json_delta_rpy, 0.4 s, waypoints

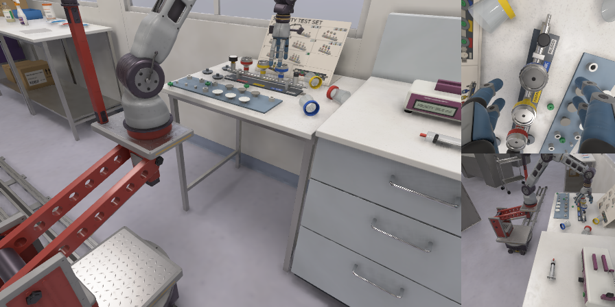R 883 -199 996, -2 0 -100, -96 -29 1, 117, tips 19 -65 147, 18 68 147, -18 68 147, -18 -68 147. Base. Camera -240 -769 1316, 67 50 -55, 60 -80 0

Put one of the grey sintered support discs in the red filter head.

{"arm": {"position": {"x": -78.4, "y": 82.7, "z": 12.4}, "rotation": {"roll": 0.2, "pitch": -0.1, "yaw": -4.3}, "grip": 0.73, "thumb": {"thumb_x": 0.0, "thumb_y": 9.6, "thumb_z": 0.0}, "index": {"index_x": 0.0, "index_y": -17.8, "index_z": 0.0}, "middle": {"middle_x": 0.0, "middle_y": -17.4, "middle_z": 0.0}, "ring": {"ring_x": 0.0, "ring_y": 17.8, "ring_z": 0.0}}}
